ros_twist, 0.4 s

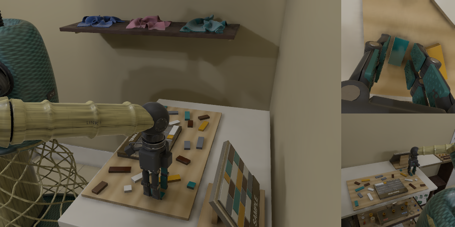R 700 -366 46, -1 0 -100, 33 94 0, 36. Base. Camera 835 -987 617, -12 88 -46, 99 13 -2

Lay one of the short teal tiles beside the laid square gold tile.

twist: {linear: {x: 0.001, y: 0.001, z: -0.018}, angular: {x: 0.00, y: 0.00, z: 0.00}}
gripper: {position: 0.036}
cmd_vel: {linear: {x: 0.000, y: 0.000}, angular: {z: 0.000}}
